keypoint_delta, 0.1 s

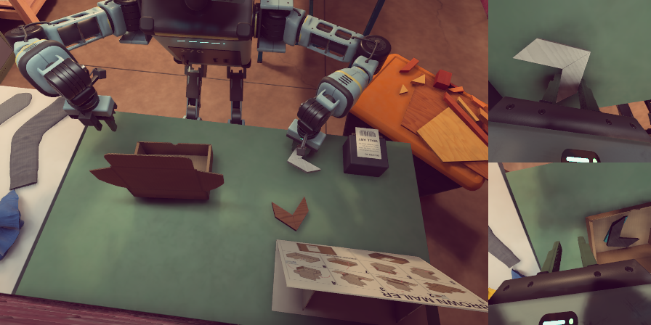R -384 718 484, -1 100 7, 100 1 -3, 32. L 211 883 505, 0 100 1, -84 0 55, 34. Base. Camera 899, 2 89 46, 100 -2 0

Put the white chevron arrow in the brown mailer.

R500500500 L500477500507500496493500504
